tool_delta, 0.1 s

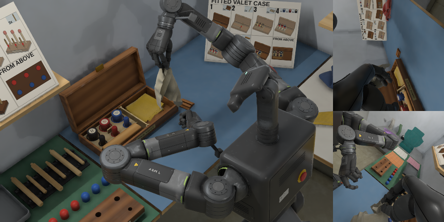R -58 1127 1416, 8 99 -6, -54 0 -84, 0, tips 16 36 125, 24 49 125, 7 48 125, -10 43 55, -22 42 51. L -13 1310 1265, -70 64 32, -42 0 -91, 45, tips 15 -16 124, 24 -76 125, 6 -77 126, -10 -40 66, -21 -39 59. Base. Camera 1496, -3 69 72, 100 5 0

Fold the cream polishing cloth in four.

R500500500t502531486i495485493m498488493r500500500l501500500 L495496503504498502494t500495501i500504501m500505500r500500500l501500500 B500500500
